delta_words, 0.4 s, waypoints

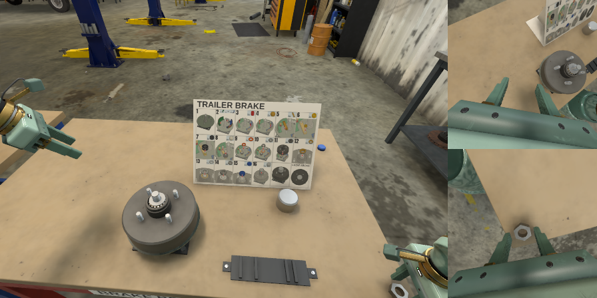R 424 579 142, 1 100 -2, 17 1 99, 47. L -380 345 390, 38 86 33, 64 1 -77, 56. Base. Head -12 42. Camera 1426, 0 67 74, 100 0 0

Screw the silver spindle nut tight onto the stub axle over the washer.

R right 1 down 12 tipaway 0 L right 0 B500500500 E500500
